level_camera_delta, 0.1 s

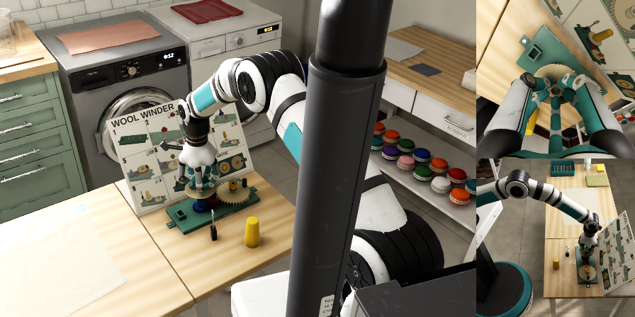R -113 848 1031, -1 100 0, 92 1 38, 24, tips 0 -19 146, 17 -6 147, 11 17 146, -12 17 146, -18 -6 147. Base. Camera 960, 0 59 81, 100 0 0

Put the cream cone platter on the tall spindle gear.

R500501499500500499485t500513493i483506490m492485491r508484490l519507489 B500500500
